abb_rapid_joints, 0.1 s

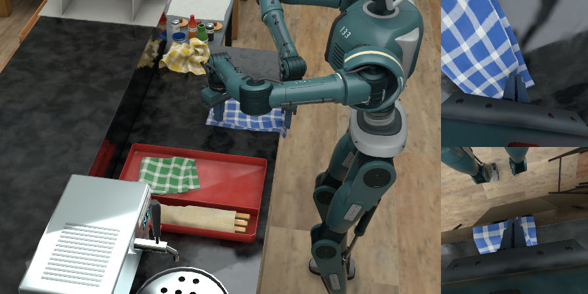R joints 93 -2 -109 113 84 -72 115, 257 65 17, 1 0 -100, 0 100 0, 3. L joints 90 22 -106 89 90 -74 25, 479 74 15, 1 0 -100, 66 75 1, 2. Torso joints 488. Base. Camera 244 1690 1359, 10 -73 -67, -99 -15 1
T_ROB_R: MoveAbsJ [92.7,-1.6,-108.7,113.3,84.5,-71.6,115.2], vmax, fine, tool0;
T_ROB_R: g_MoveTo 2.6;
T_ROB_L: MoveAbsJ [89.6,22.4,-105.9,88.7,89.6,-73.9,25.3], vmax, fine, tool0;
T_ROB_L: g_MoveTo 2.3;
Set_torso [487.6];
Set_base [0.0,0.0,0.0];

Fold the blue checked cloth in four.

T_ROB_R: MoveAbsJ [92.7,-1.7,-108.7,113.5,84.4,-71.7,115.6], vmax, fine, tool0;
T_ROB_R: g_MoveTo 3.7;
T_ROB_L: MoveAbsJ [89.6,22.7,-106.0,89.3,89.5,-73.9,25.6], vmax, fine, tool0;
T_ROB_L: g_MoveTo 3.6;
Set_base [0.0,0.1,0.0];
